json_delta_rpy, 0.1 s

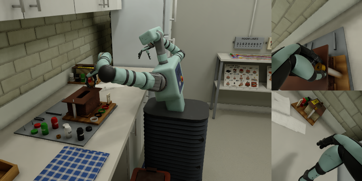R 327 -394 192, 0 0 -100, 100 0 0, 81, tips 13 -10 103, 18 89 104, 3 90 105. L 519 236 142, 0 0 -100, -80 -60 0, 16, tips 13 -23 105, 20 -52 106, 5 -51 106. Base. Camera -150 1392 640, 28 -88 -38, -95 -30 -1

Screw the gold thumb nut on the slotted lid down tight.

{"right": {"position": {"x": -0.3, "y": 0.7, "z": 0.3}}, "left": {"position": {"x": 0.2, "y": 1.0, "z": -0.4}, "rotation": {"roll": -0.2, "pitch": 0.2, "yaw": -12.1}, "grip": 0.00, "thumb": {"thumb_x": -0.3, "thumb_y": 4.0, "thumb_z": 0.9}, "index": {"index_x": 0.1, "index_y": -2.0, "index_z": -0.1}, "middle": {"middle_x": 0.0, "middle_y": -1.7, "middle_z": 0.0}}}
